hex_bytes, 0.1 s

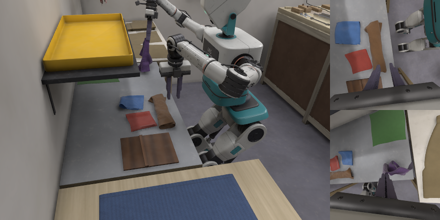R -98 537 1582, -11 96 -26, 8 27 96, 3. L 47 615 1025, -1 100 7, 98 0 21, 33. Base. Camera 756, 1 56 83, 100 -1 0

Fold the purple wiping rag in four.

7FC75D78C8468157CFFFF800800800800800800BD2800800800
